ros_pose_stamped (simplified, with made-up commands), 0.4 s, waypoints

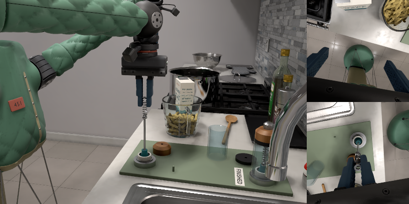R 665 -239 1101, 0 0 -100, -100 0 0, 12. L 621 160 1205, 0 0 -100, 0 -100 0, 110. Camera 804 -964 1311, -15 95 -28, 99 16 1
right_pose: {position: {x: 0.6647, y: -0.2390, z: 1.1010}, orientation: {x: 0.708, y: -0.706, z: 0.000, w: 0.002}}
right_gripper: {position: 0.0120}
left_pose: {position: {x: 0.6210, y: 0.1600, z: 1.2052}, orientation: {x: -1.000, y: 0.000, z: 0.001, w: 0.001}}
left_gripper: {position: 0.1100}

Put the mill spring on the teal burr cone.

right_pose: {position: {x: 0.6642, y: -0.2388, z: 1.0420}, orientation: {x: 0.708, y: -0.707, z: 0.000, w: 0.002}}
right_gripper: {position: 0.0079}
left_pose: {position: {x: 0.6216, y: 0.1597, z: 1.2050}, orientation: {x: -1.000, y: 0.000, z: 0.001, w: 0.001}}
